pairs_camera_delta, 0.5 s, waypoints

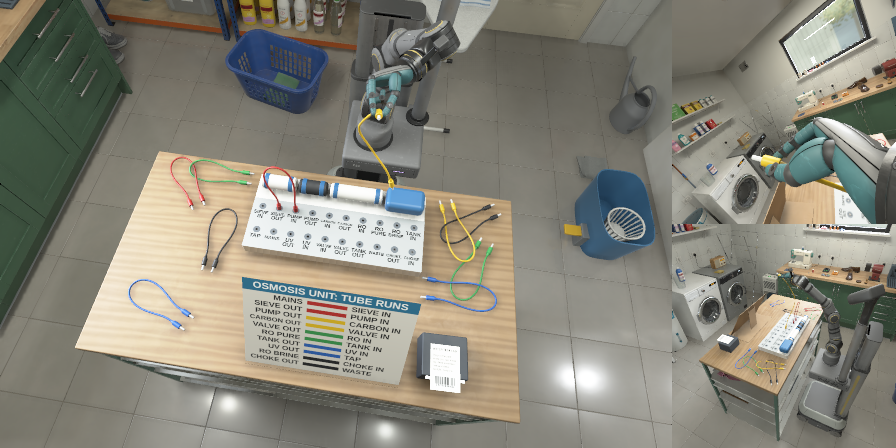R 85 -223 823, -17 96 -22, -99 -16 5, 3, tips 16 28 105, 16 49 107, 6 38 53. Base. Camera 1191, 2 -45 -89

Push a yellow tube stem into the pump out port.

position x=-1 y=+1 z=+0 rotation rx=+0.0 ry=+0.1 rz=+0.0 grip=-3 thumb thumb_x=+0 thumb_y=+14 thumb_z=-4 index index_x=+0 index_y=-14 index_z=-5 middle middle_x=+0 middle_y=+0 middle_z=+0 | base forward=+7 left=+85 turn_left=+0.1
